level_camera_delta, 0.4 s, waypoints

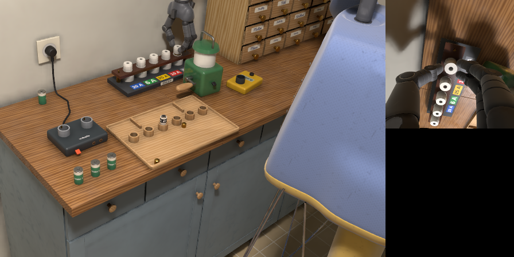R 22 855 1791, -1 100 0, 80 1 -60, 30, tips 0 -27 176, 15 25 178, -15 26 178. Camera 1817, 5 57 82, 100 -9 0

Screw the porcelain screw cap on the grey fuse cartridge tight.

R500500498501406500499t500500500i500500500m500500500
